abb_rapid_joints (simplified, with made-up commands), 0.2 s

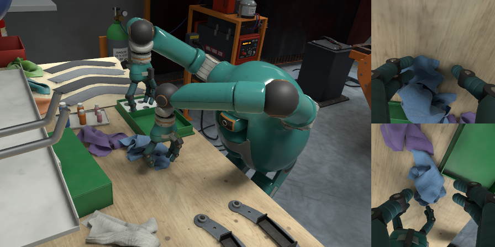R joints 142 57 -82 87 -62 101 43, 501 -100 178, 0 0 -100, -94 -34 0, 60, tips 0 -39 146, 12 38 147, -12 37 147. L joints 144 51 -106 93 -58 72 62, 517 48 46, 0 -8 -100, 100 1 0, 55, tips 0 36 145, 12 -36 146, -12 -36 146. Torso joints 374. Base. Camera 978 697 654, -56 -66 -51, -79 61 7
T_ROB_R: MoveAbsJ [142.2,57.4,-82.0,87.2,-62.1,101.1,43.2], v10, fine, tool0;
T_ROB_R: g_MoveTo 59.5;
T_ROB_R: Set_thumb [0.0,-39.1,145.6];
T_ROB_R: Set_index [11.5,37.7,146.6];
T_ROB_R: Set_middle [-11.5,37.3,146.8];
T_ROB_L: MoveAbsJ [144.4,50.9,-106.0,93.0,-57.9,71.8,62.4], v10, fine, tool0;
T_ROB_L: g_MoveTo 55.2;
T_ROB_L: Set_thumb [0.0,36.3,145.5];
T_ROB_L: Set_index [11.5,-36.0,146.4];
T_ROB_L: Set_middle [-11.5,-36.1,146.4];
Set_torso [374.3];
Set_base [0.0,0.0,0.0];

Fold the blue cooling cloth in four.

T_ROB_R: MoveAbsJ [142.2,57.4,-82.0,87.3,-62.1,101.0,43.2], v10, fine, tool0;
T_ROB_R: g_MoveTo 60.3;
T_ROB_R: Set_thumb [0.0,-39.4,145.6];
T_ROB_R: Set_index [11.5,38.5,146.6];
T_ROB_R: Set_middle [-11.5,37.7,146.8];
T_ROB_L: MoveAbsJ [144.4,46.4,-107.3,91.4,-59.5,72.7,64.8], v100, fine, tool0;
T_ROB_L: g_MoveTo 45.7;
T_ROB_L: Set_thumb [0.0,26.6,143.4];
T_ROB_L: Set_index [11.5,-28.5,145.3];
T_ROB_L: Set_middle [-11.5,-28.6,145.3];
